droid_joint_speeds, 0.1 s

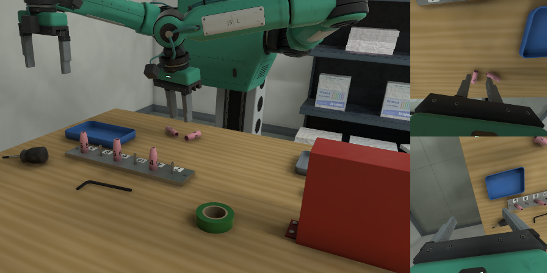R joints 106 30 -94 75 -78 97 -135, 691 -187 975, 0 0 -100, 0 100 0, 110. L joints 109 27 -110 96 115 -84 -128, 559 108 873, -20 3 -98, -18 -98 0, 36. Torso joints 485. Camera 1299 543 1137, -84 -41 -35, -46 89 5

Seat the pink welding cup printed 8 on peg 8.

[0.00, 0.00, 0.00, 0.00, 0.00, 0.00, 0.00, 0.00, -0.06, 0.09, -0.02, 0.22, -0.09, 0.10, 0.12, 0.67, 0.000]
